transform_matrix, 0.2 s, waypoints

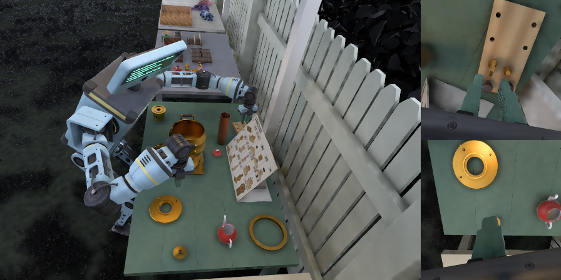R 469 -324 301, 0 1 -100, 83 55 0, 0. L 659 424 126, -1 -1 -100, 82 57 -1, 23. Base. Camera 689 -963 1155, -13 73 -67, 96 25 9
right matrix: -0.554 0.833 -0.005 0.469 0.833 0.554 0.007 -0.324 0.009 0.000 -1.000 0.301; gripper: 0.000
left matrix: -0.567 0.823 -0.009 0.659 0.824 0.567 -0.008 0.424 -0.002 -0.012 -1.000 0.126; gripper: 0.023
base: 0.000 0.000 0.000

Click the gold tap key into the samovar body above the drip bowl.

right matrix: -0.554 0.833 -0.005 0.469 0.833 0.554 0.008 -0.324 0.009 0.000 -1.000 0.301
left matrix: -0.554 0.832 0.000 0.660 0.832 0.554 -0.005 0.423 -0.004 -0.003 -1.000 0.116
